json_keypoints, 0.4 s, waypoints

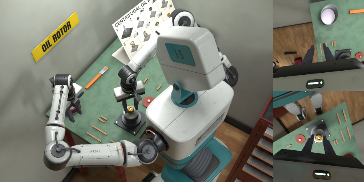R 308 74 967, 0 1 -100, 41 91 0, 39. L 440 291 1005, 0 0 -100, 21 -98 0, 39. Base. Camera -324 577 2276, 43 -37 -82, -69 -72 -4
{"right": {"points": [307.9, 73.1, 1086.9, 295.7, 46.7, 966.7, 320.1, 100.8, 967.0]}, "left": {"points": [440.2, 290.4, 1125.2, 446.5, 261.9, 1005.1, 434.3, 319.5, 1005.2]}, "base": [0.0, 0.0, 0.000]}

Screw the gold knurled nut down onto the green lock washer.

{"right": {"points": [308.8, 73.2, 1086.7, 320.0, 46.5, 966.6, 296.5, 101.0, 966.9]}, "left": {"points": [440.2, 290.4, 1125.2, 446.4, 262.0, 1005.1, 434.2, 319.6, 1005.2]}}
